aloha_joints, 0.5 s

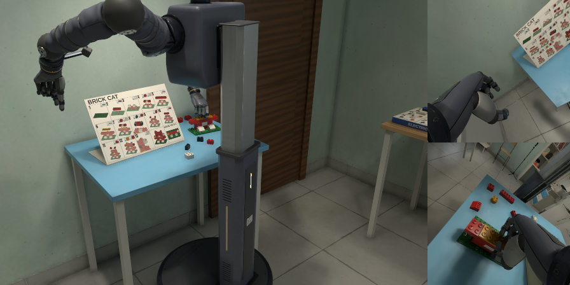R joints 32 57 -61 74 90 -91 -144, 347 -404 63, 0 -1 -100, -90 44 -1, 6, tips 18 33 101, 18 63 105, 6 44 72, -10 40 64, -21 39 57. L joints 62 129 -77 131 114 -37 -28, 289 452 372, 0 0 -100, -94 34 0, 31, tips 15 -15 124, 15 -78 125, 6 -43 74, -10 -40 66, -21 -40 59. Torso joints 830. Base. Camera -778 1125 722, 52 -76 -39, -82 -57 -1
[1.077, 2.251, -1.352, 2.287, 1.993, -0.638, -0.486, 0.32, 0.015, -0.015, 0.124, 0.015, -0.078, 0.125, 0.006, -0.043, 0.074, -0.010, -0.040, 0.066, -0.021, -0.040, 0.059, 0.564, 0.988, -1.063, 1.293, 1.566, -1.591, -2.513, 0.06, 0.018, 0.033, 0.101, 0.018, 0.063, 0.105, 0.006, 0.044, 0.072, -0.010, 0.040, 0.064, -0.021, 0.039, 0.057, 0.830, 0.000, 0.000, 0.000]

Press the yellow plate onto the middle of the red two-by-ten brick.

[1.080, 2.252, -1.350, 2.285, 1.998, -0.643, -0.489, 0.32, 0.015, -0.015, 0.124, 0.015, -0.078, 0.125, 0.006, -0.043, 0.074, -0.010, -0.040, 0.066, -0.021, -0.040, 0.059, 0.560, 1.021, -1.050, 1.352, 1.583, -1.603, -2.487, 0.01, 0.018, 0.035, 0.105, 0.018, 0.060, 0.106, 0.006, 0.044, 0.066, -0.010, 0.040, 0.059, -0.021, 0.039, 0.053, 0.829, 0.000, 0.000, 0.000]
